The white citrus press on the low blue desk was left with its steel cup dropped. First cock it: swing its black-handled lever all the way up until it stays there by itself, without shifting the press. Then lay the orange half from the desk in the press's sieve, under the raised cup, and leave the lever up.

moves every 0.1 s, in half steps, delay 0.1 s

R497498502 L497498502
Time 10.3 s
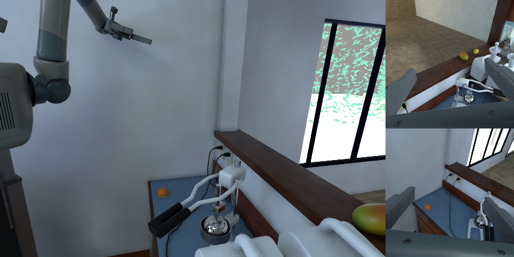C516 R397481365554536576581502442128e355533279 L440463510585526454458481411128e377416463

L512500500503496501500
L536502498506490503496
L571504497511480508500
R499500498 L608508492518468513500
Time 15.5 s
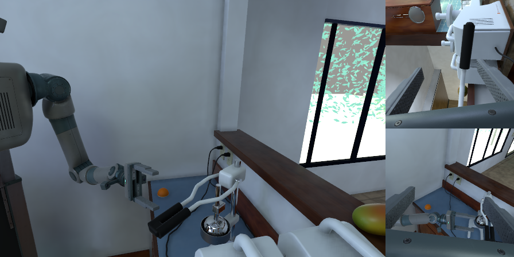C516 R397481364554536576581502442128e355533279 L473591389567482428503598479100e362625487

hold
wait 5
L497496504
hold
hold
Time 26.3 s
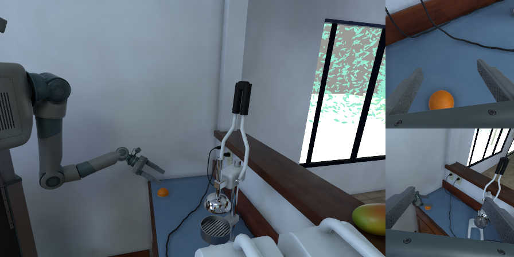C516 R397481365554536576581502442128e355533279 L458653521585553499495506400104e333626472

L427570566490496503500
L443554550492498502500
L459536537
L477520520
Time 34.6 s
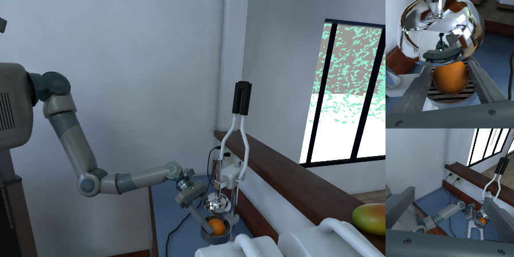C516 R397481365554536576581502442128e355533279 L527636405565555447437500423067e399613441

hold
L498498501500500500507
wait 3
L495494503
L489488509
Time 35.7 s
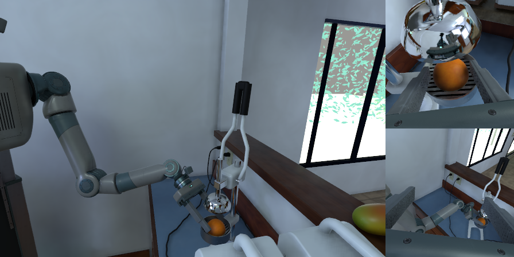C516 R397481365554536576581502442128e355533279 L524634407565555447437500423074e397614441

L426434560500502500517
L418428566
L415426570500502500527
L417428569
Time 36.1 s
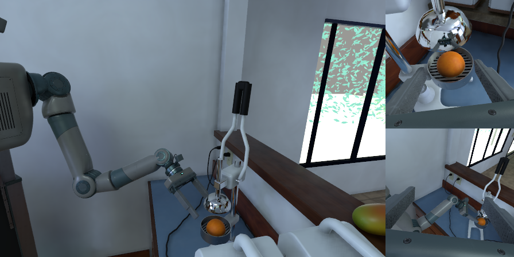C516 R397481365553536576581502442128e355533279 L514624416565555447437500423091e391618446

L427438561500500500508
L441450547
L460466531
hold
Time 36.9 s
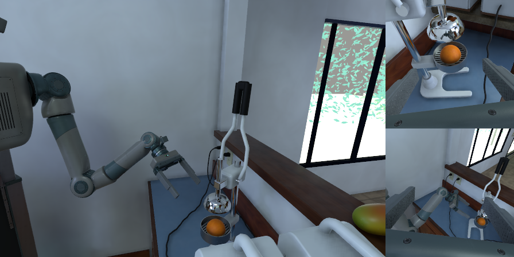C516 R397481365554536576581502442128e355533279 L499612427565555447437500423120e385621451

hold
hold
L497498504
hold
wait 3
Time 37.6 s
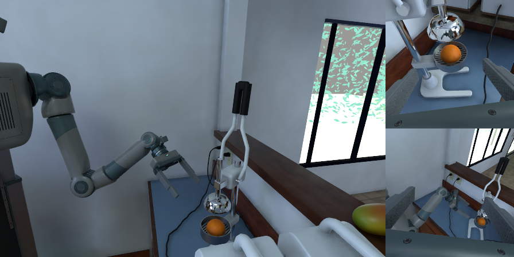C516 R397481365554536576581502442128e355533279 L499612428565555447437500423120e385621451

hold
hold
hold
hold
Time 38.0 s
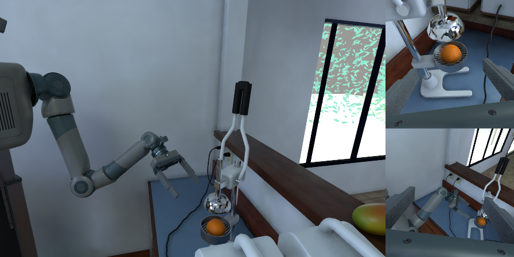C516 R397481365554536576581502442128e355533279 L499612428565555447437500423120e385621451

hold
hold
hold
hold
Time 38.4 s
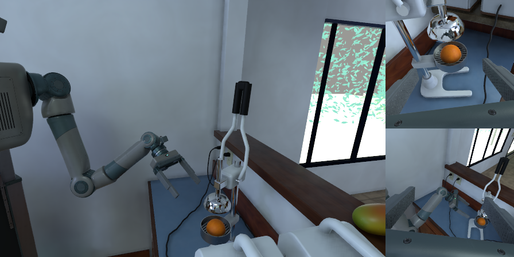C516 R397481365554536576581502442128e355533279 L499612428565555447437500423120e385621451

done
